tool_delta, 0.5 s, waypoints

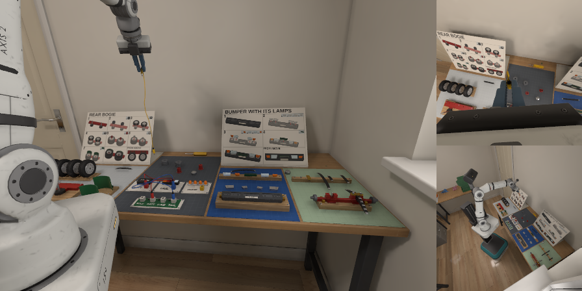R -314 -50 874, -9 83 55, 99 1 15, 9. Base. Camera 425, -1 32 95, 100 4 0

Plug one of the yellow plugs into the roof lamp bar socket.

R500500500500500500491
